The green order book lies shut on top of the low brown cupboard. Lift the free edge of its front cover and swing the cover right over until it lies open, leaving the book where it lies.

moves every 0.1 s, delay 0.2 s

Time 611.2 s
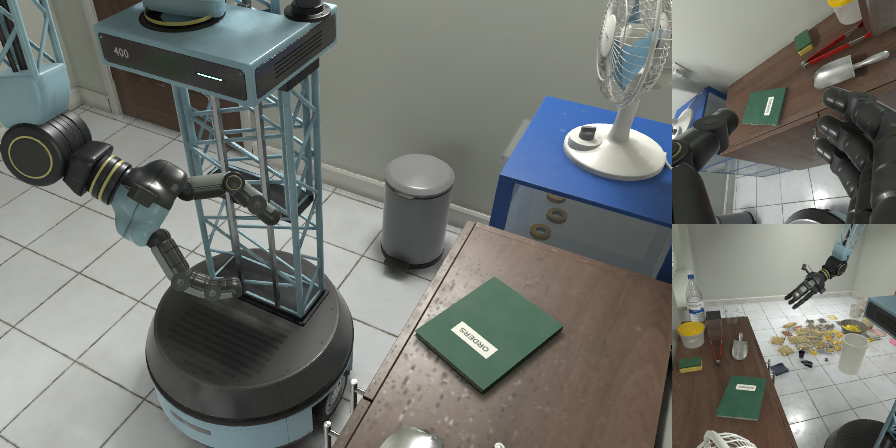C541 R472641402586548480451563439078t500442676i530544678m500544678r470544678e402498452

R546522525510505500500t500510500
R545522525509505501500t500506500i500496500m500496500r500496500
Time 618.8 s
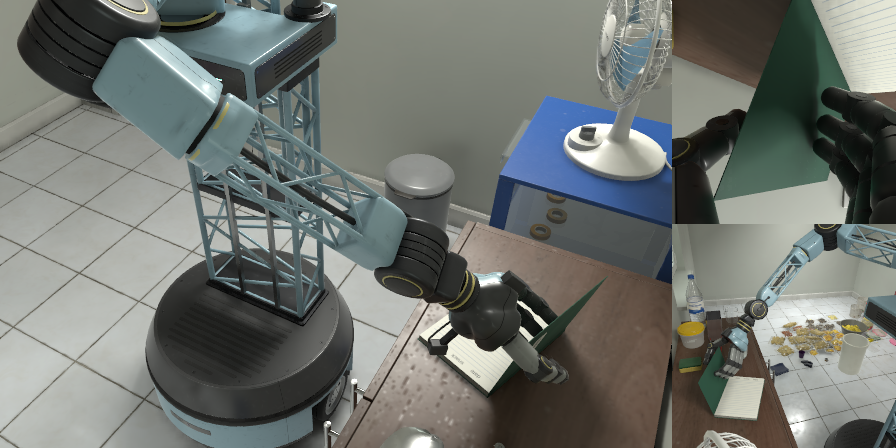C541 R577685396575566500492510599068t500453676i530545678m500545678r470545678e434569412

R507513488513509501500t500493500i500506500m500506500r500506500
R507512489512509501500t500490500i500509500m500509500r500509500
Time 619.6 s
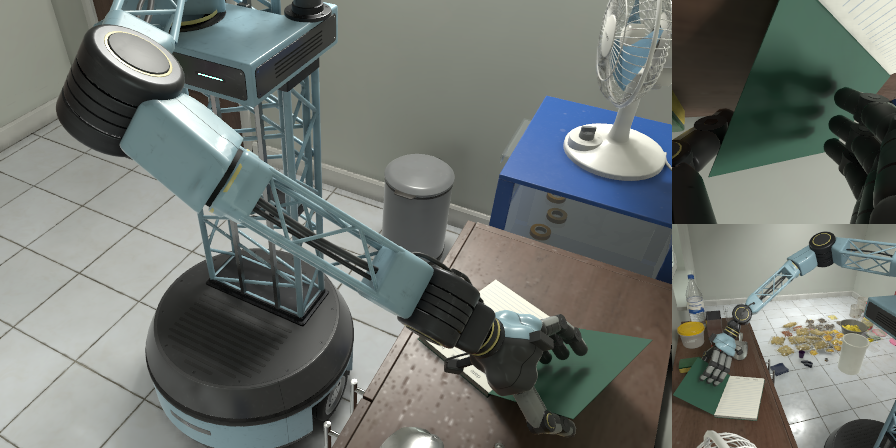C541 R583696387573568505516476596094t500441676i530558678m500558678r470558678e438587411

R505509496508507502500e504516501
R503507498506505501500e502511501
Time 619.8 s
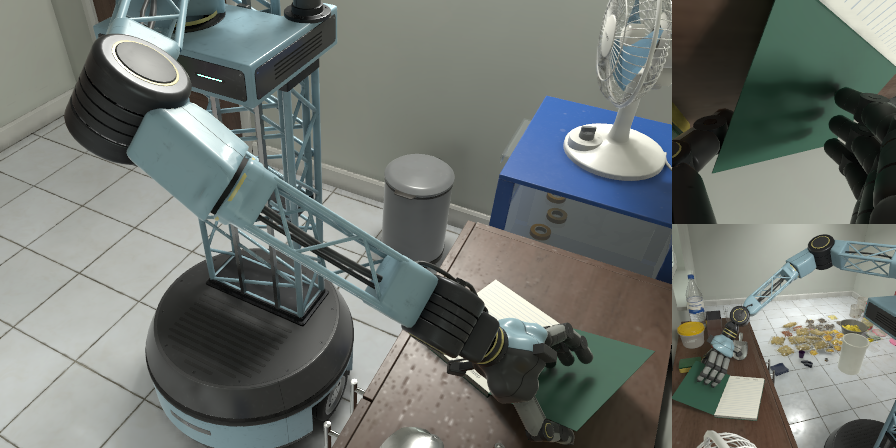C541 R584698386572569505522470593094t500440676i530558678m500558678r470558678e440589411

R501503499e503504500
Re501499500
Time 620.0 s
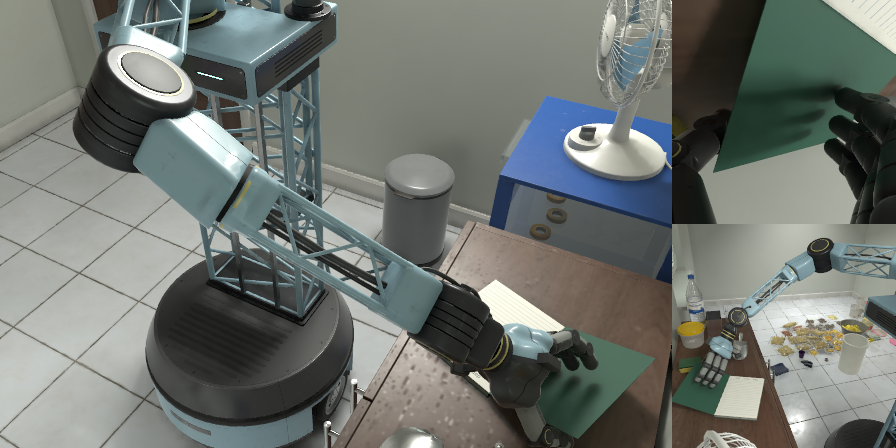C541 R585700385572570506527465590094t500440676i530558678m500558678r470558678e440593412

hold
hold
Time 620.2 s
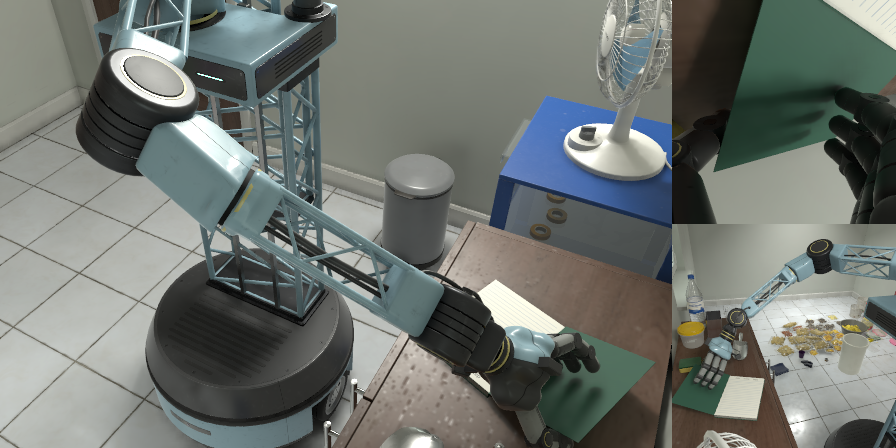C541 R586701385572570506527464589094t500440676i530558678m500558678r470558678e441594412

R496500499
R491500497
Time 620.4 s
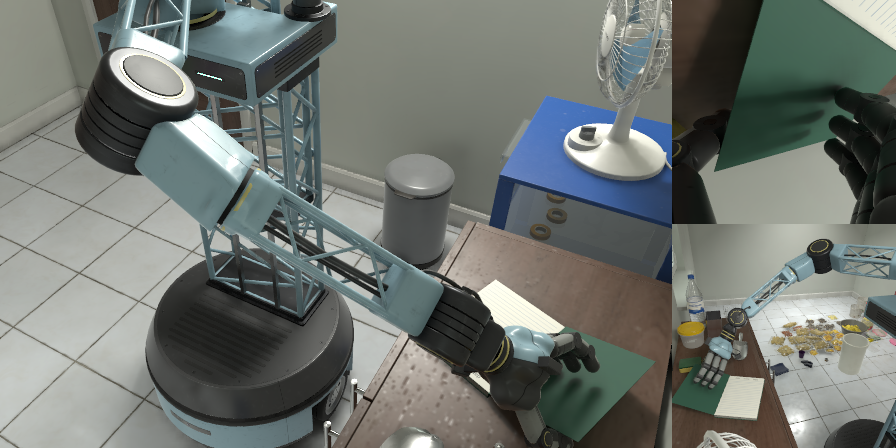C541 R586700385572570506527464589094t500440676i530558678m500558678r470558678e441593412

R487499495
R486499495
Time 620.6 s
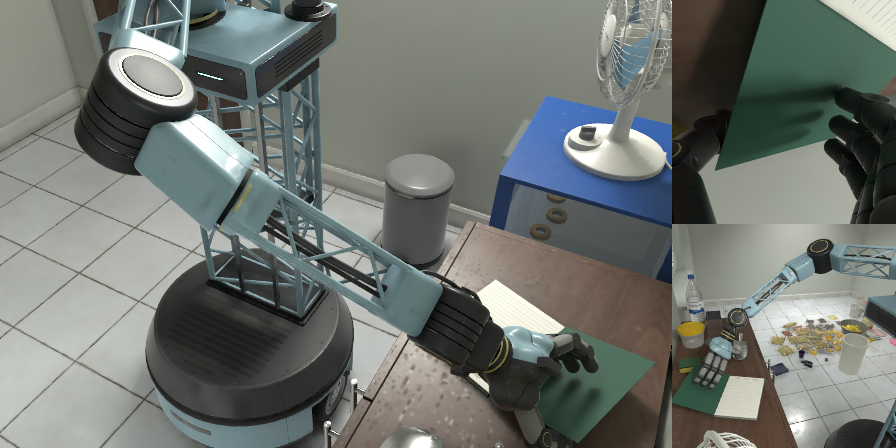C541 R585701384572570506527464589094t500440676i530558678m500558678r470558678e441593412

R485498495
R484496495
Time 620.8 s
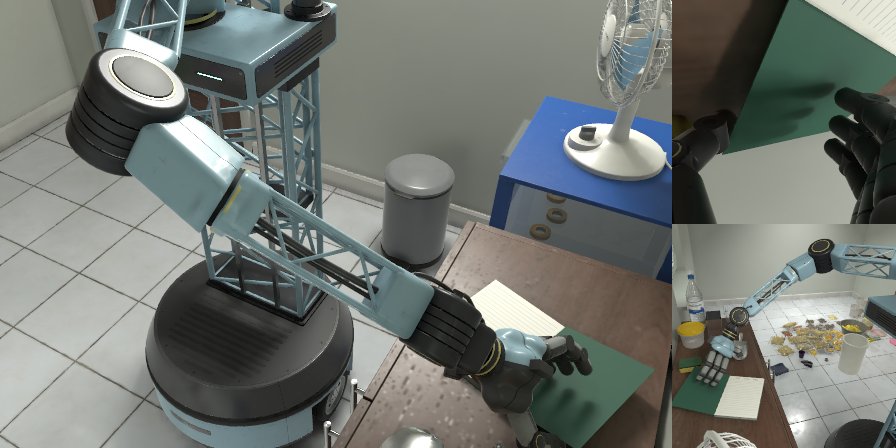C541 R582700383572570506527464589094t500440676i530558678m500558678r470558678e438594411

R485486498
R486476504t500498500i500501500m500501500r500501500
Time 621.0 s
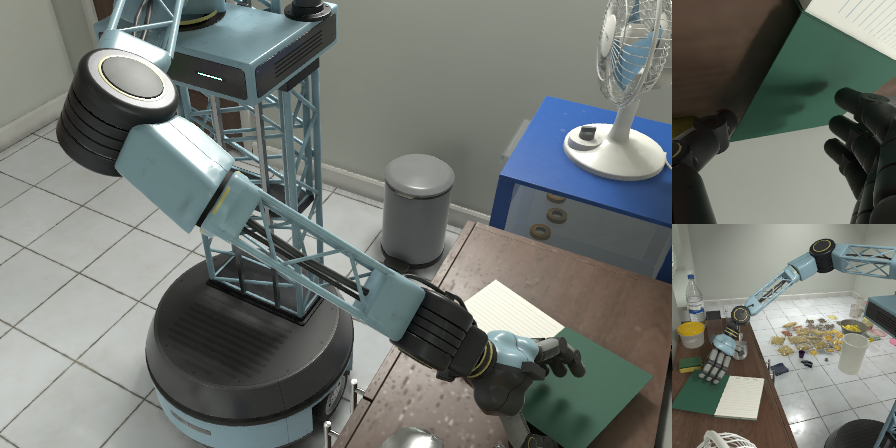C541 R579700382572570506527464589094t500440676i530558678m500558678r470558678e435594411

R485465513t500495500i500505500m500505500r500505500
R484460522t500492500i500508500m500508500r500508500
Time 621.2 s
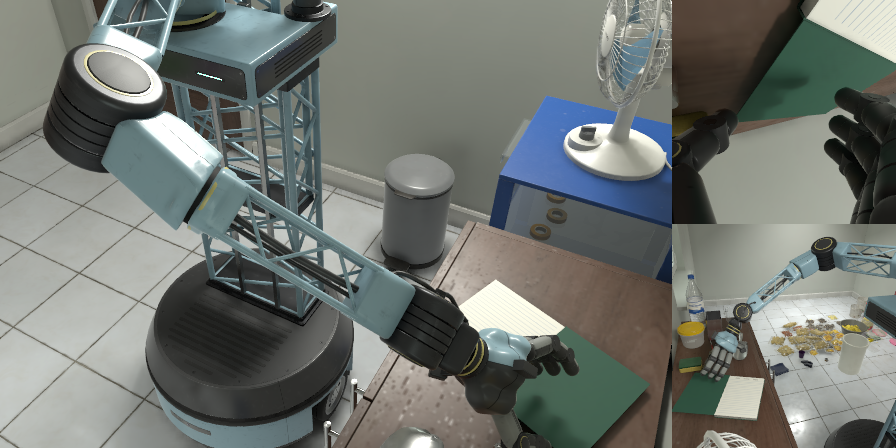C541 R576697382572569506527464589094t500440676i530558678m500558678r470558678e432592411

R484457528t500490500i500510500m500511500r500510500
R486458533t500487500i500511500m500511500r500511500
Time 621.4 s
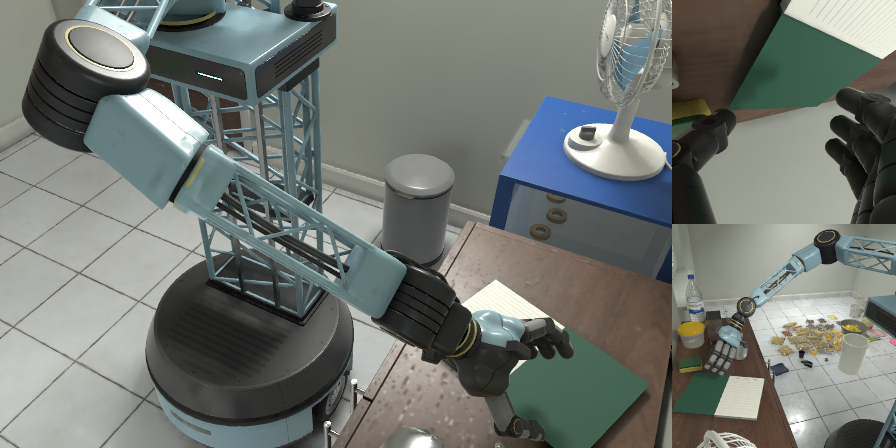C541 R573689385572569506528464589100t500437676i530561678m500561678r470561678e429585411

R488462533t500488500i500511500m500511500r500511500
R491466531t500489500i500511500m500511500r500511500
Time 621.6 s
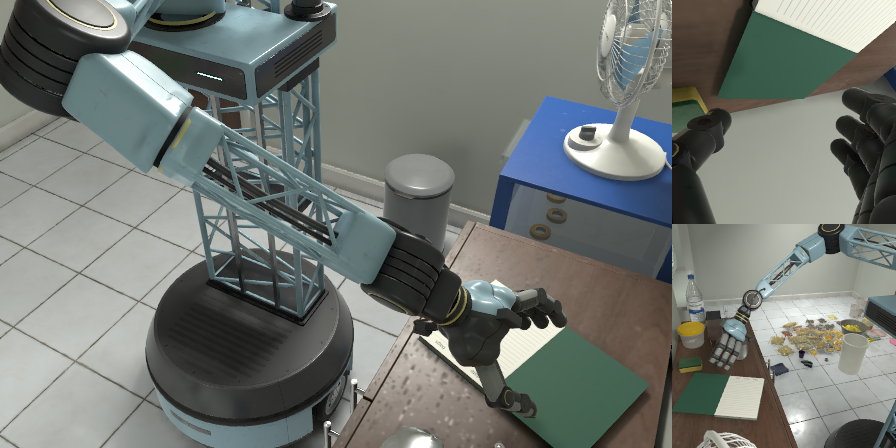C541 R569681391572569505528464589113t500432676i530567678m500568678r470567678e425574411

R495479520t500489500i500511500m500511500r500511500
Rt500489500i500511500m500511500r500511500
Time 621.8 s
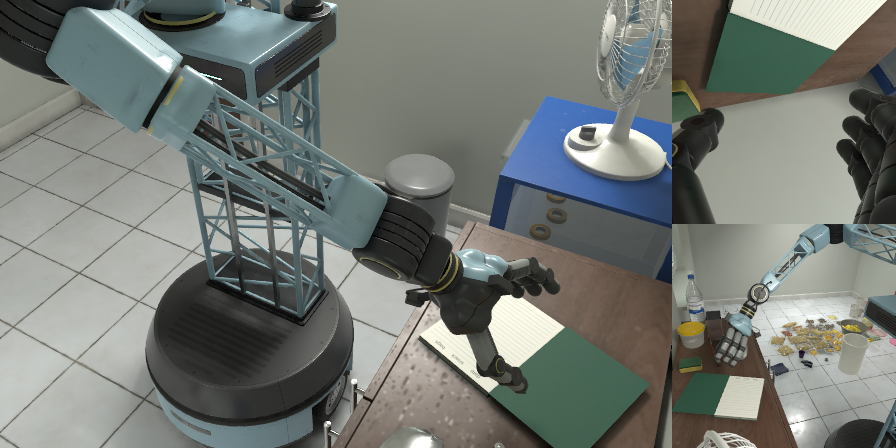C541 R567673398572570505528465589127t500424676i530574678m500574678r470574678e423563413

Rt500489500i500510500m500510500r500510500
hold
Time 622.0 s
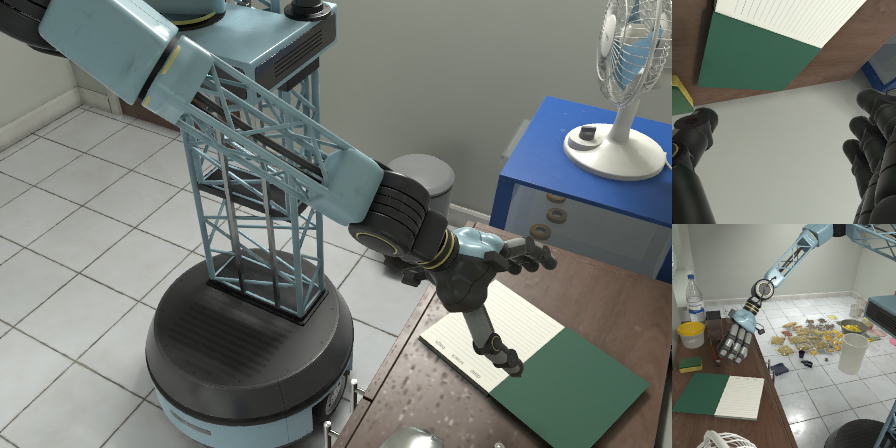C541 R566669402572570505528465589141t500418676i530582678m500582678r470582678e423555415

Rt500495500i500503500r500503500
hold
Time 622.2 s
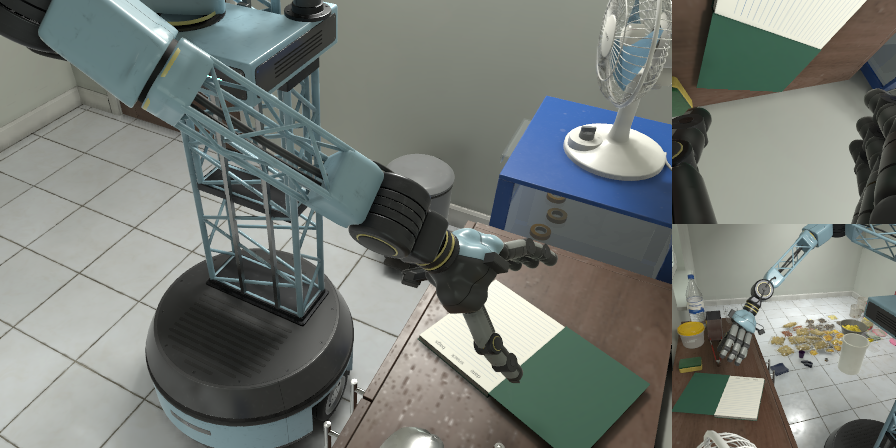C541 R566670401571570506528464589152t500411676i530589678m500589678r470589678e422556415

hold
hold
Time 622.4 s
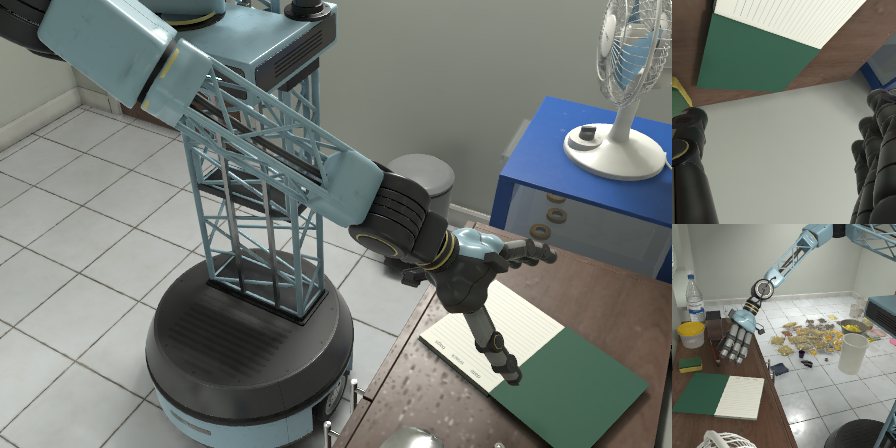C541 R566669401572570506527464589152t500408676i530591678m500591678r470591678e422556415

hold
hold
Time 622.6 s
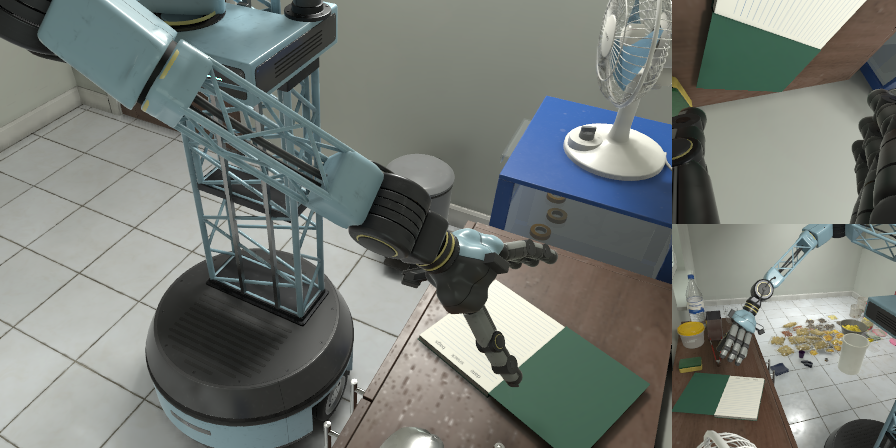C541 R566670401572570506527464589152t500407676i530591678m500591678r470591678e422556415

hold
hold
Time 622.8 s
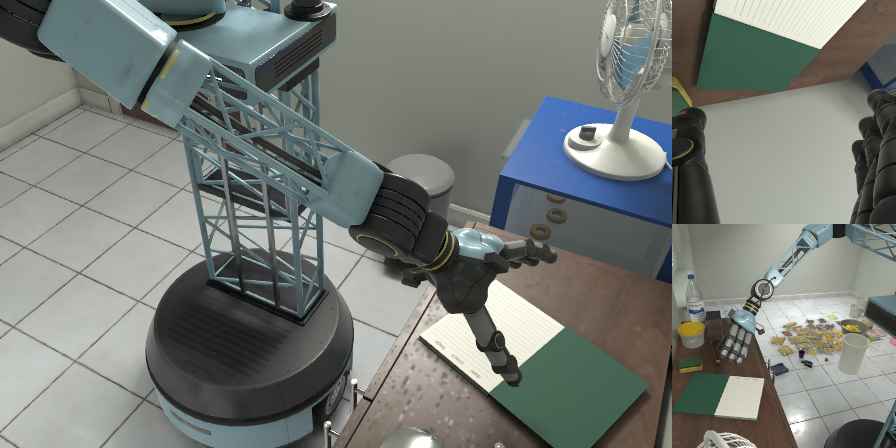C541 R566670401572570506527464589152t500407676i530591678m500590678r470591678e422556415

hold
hold
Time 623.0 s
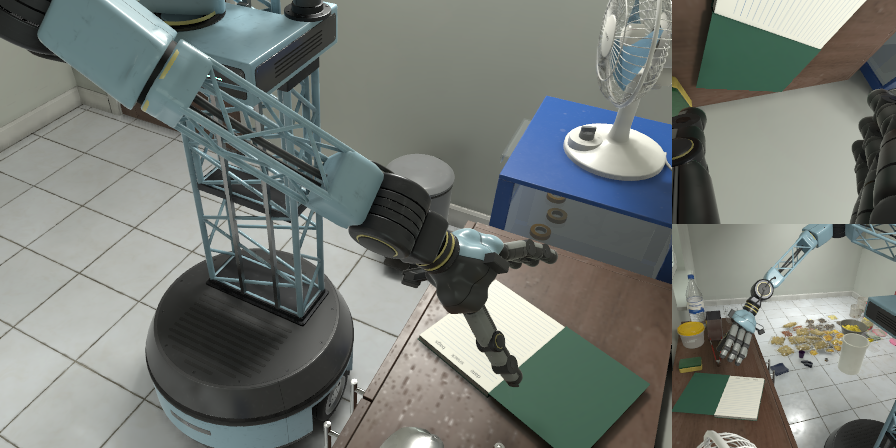C541 R566670401572570506527464589152t500407676i530591678m500590678r470591678e422556415

hold
hold
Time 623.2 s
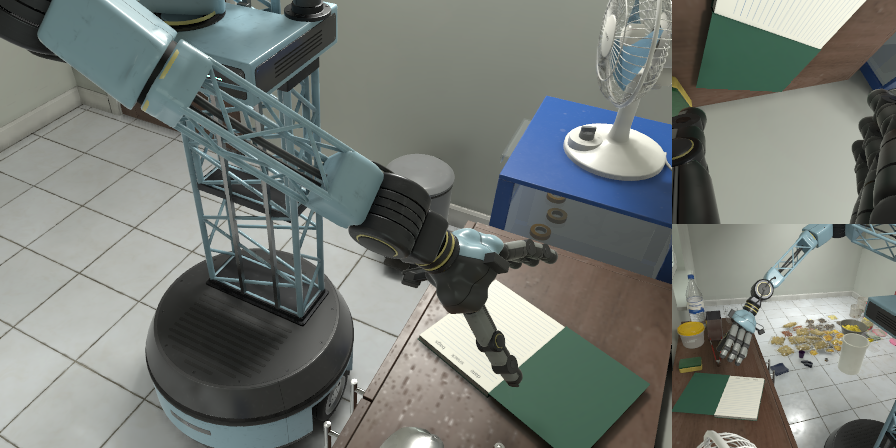C541 R566670401572570506527464589152t500407676i530591678m500590678r470591678e422556415

done
